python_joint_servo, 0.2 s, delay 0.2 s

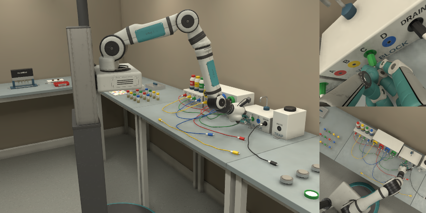R joints 17 66 99 -38 -48 -168, 728 -83 54, 84 22 -50, -49 -10 -87, 21, tips 0 31 92, 9 9 145, -4 -10 127, 7 -12 110, -10 7 145. Torso joints 767. Base. Camera -125 -1477 578, 25 93 -27, 96 -27 -3
arm.servo_j([0.293, 1.153, 1.733, -0.658, -0.837, -2.933])
arm.gripper.move(0.021)
arm.move_thumb(0.000, 0.031, 0.092)
arm.move_index(0.009, 0.009, 0.145)
arm.move_middle(-0.004, -0.010, 0.127)
arm.move_ring(0.007, -0.012, 0.110)
arm.move_little(-0.010, 0.007, 0.145)
torso.move(0.767)
base.move(0.000, 0.000, 0.000)

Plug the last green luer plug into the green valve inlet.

arm.servo_j([0.283, 1.165, 1.699, -0.655, -0.839, -2.922])
arm.gripper.move(0.031)
arm.move_thumb(0.000, 0.028, 0.100)
arm.move_index(0.008, -0.002, 0.147)
arm.move_middle(-0.013, -0.017, 0.112)
arm.move_ring(0.013, -0.017, 0.093)
arm.move_little(-0.008, -0.003, 0.147)
